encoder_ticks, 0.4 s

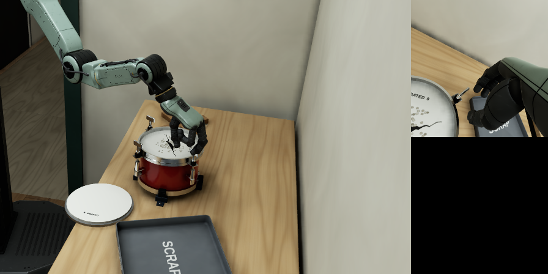R joints 46 43 70 11 -79 -16, 640 -492 1026, -1 1 -100, 88 -47 -1, 40, tips 20 27 149, 31 85 150, 8 86 150, -14 49 79. Torso joints 709. Base. Camera 498 -1891 1848, 12 86 -49, 99 -9 9
2567,2542,2849,2169,1150,1864,40,20,27,149,31,85,150,8,86,150,-14,49,79,709,0,0,2048

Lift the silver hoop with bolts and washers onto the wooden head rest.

2544,2576,2737,2159,1238,1872,40,19,27,148,31,86,150,8,86,150,-14,49,79,709,0,0,2048
